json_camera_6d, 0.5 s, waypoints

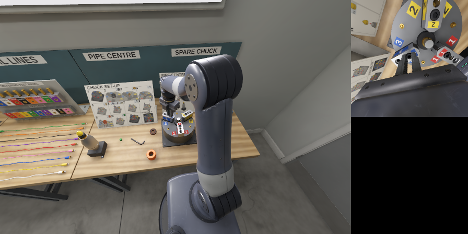R -34 -16 727, 0 65 76, 80 46 -39, 14. Base. Head -5 50. Camera 699, 0 -64 -77
{"arm": {"position": [-0.034, -0.016, 0.727], "rotation": [0.605, -0.607, 0.515, 0.796, 0.462, -0.391], "gripper": 0.014}, "base": [0.000, 0.000, 0.000], "head": [-0.088, 0.874]}

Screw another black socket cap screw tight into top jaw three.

{"arm": {"position": [-0.034, -0.017, 0.728], "rotation": [0.980, 0.152, -0.127, -0.198, 0.747, -0.635], "gripper": 0.000}, "base": [0.000, 0.000, 0.000], "head": [-0.089, 0.874]}
